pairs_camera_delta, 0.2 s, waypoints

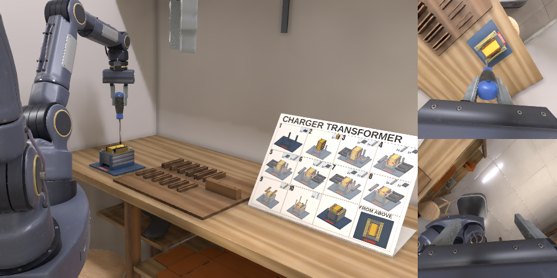R -40 -141 599, -3 97 25, 20 25 -95, 110. L -334 -138 1530, -3 96 27, -100 -1 -9, 31. Base. Camera 493, 3 -97 -25

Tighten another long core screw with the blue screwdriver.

R: position x=+0 y=+0 z=+0 rotation rx=+0.0 ry=+0.0 rz=+0.0 | L: position x=-1 y=-6 z=-3 rotation rx=+0.8 ry=-28.8 rz=-7.2 grip=-9 | base forward=+0 left=+0 turn_left=+0.0
